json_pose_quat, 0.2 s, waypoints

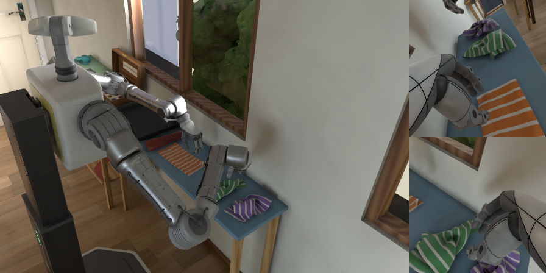R 560 -294 153, -8 30 -95, 96 26 0, 31, tips 15 27 134, 25 75 136, 7 74 135, -11 43 71. L 572 12 89, 0 1 -100, -27 96 1, 34, tips 14 -25 134, 25 -76 135, 7 -76 135, -11 -43 72. Base. Camera -283 -1148 1137, 52 65 -56, 79 -61 3
{"right": {"position": [0.560, -0.294, 0.153], "rotation": [0.127, -0.599, -0.784, -0.097], "gripper": 0.031, "thumb": [0.015, 0.027, 0.134], "index": [0.025, 0.075, 0.136], "middle": [0.007, 0.074, 0.135], "ring": [-0.011, 0.043, 0.071]}, "left": {"position": [0.572, 0.012, 0.089], "rotation": [0.000, -0.138, 0.990, 0.003], "gripper": 0.034, "thumb": [0.014, -0.025, 0.134], "index": [0.025, -0.076, 0.135], "middle": [0.007, -0.076, 0.135], "ring": [-0.011, -0.043, 0.072]}, "base": [0.000, 0.000, 0.000]}

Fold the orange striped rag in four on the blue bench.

{"right": {"position": [0.554, -0.313, 0.152], "rotation": [0.131, -0.599, -0.784, -0.101]}, "left": {"position": [0.568, -0.005, 0.079], "rotation": [0.000, -0.090, 0.996, 0.004], "thumb": [0.015, -0.026, 0.134]}}
